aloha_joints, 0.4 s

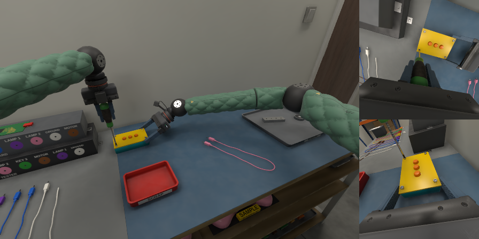R joints 91 35 -99 86 -38 34 -61, 912 24 32, 14 87 -47, 99 -15 0, 100. L joints 111 33 -101 82 107 -92 42, 889 161 182, 0 -1 -100, -11 -99 1, 29. Torso joints 455. Base. Camera 267 210 487, 74 -44 -51, -53 -85 -4
[1.931, 0.579, -1.767, 1.436, 1.862, -1.605, 0.724, 0.27, 1.590, 0.605, -1.723, 1.503, -0.657, 0.598, -1.062, 0.91, 0.455, 0.000, 0.000, 0.000]

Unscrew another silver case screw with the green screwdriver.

[1.976, 0.562, -1.842, 1.429, 1.909, -1.564, 1.614, 0.09, 1.591, 0.604, -1.725, 1.502, -0.658, 0.599, -1.060, 0.80, 0.455, 0.000, 0.000, 0.000]
